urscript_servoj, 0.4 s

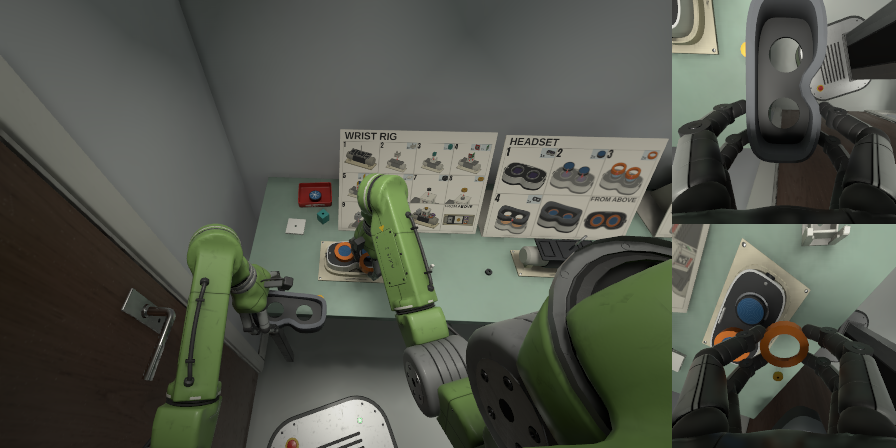R joints 3 -28 66 72 123 145 -75, 432 -215 105, -1 0 -100, -97 -26 0, 39, tips 18 -27 146, 18 28 146, -18 27 146, -18 -27 146. L joints -19 -38 79 68 63 -139 56, 382 46 119, -6 -17 -98, -94 33 0, 75, tips 19 45 146, 18 -46 146, -18 -42 146, -18 41 146. Torso joints 753. Base. Head -17 54. Camera 102 -22 790, 56 -17 -81, -30 -95 0
servoj([0.0516, -0.4829, 1.1552, 1.2651, 2.1407, 2.5258, -1.3168]) # right
rq_move(177) # right
set_thumb([0.018, -0.027, 0.146]) # right
set_index([0.018, 0.028, 0.146]) # right
set_middle([-0.018, 0.027, 0.146]) # right
set_ring([-0.018, -0.027, 0.146]) # right
servoj([-0.3376, -0.6706, 1.3792, 1.1883, 1.1081, -2.4192, 0.9787]) # left
rq_move(104) # left
set_thumb([0.019, 0.045, 0.146]) # left
set_index([0.018, -0.046, 0.146]) # left
set_middle([-0.018, -0.042, 0.146]) # left
set_ring([-0.018, 0.041, 0.146]) # left
set_torso([0.753])
set_base([0.000, 0.000, 0.0000])
set_head([-0.3012, 0.9484])

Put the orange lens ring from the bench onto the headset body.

servoj([0.0906, -0.2488, 1.0059, 1.1289, 2.2249, 2.4118, -1.2713]) # right
rq_move(207) # right
set_thumb([0.018, -0.011, 0.141]) # right
set_index([0.018, 0.004, 0.138]) # right
set_middle([-0.018, 0.005, 0.139]) # right
set_ring([-0.018, -0.005, 0.139]) # right
servoj([-0.3377, -0.6749, 1.3813, 1.1912, 1.1096, -2.4199, 0.9796]) # left
rq_move(134) # left
set_thumb([0.018, 0.012, 0.139]) # left
set_index([0.021, 0.005, 0.130]) # left
set_middle([-0.015, 0.007, 0.127]) # left
set_ring([-0.015, -0.010, 0.128]) # left
